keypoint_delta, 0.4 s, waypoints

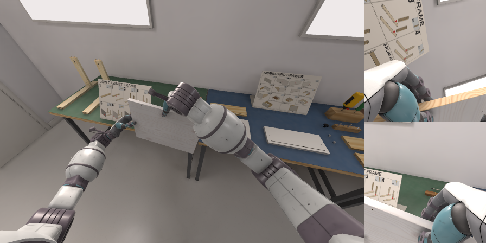R -85 434 485, -44 89 14, 24 -3 97, 12, tips 21 45 153, 33 78 154, 9 78 154. L -281 557 542, 91 -37 -20, -22 -1 -98, 12, tips 22 -42 153, 34 -73 155, 9 -74 154. Base. Head 2 46. Camera 1536, 0 72 69, 100 0 0

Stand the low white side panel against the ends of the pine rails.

R485496502515506507509507484t504527489i499487496m499486494 L507516498497488512493488489t505471489i497515495m499514494 B500500500
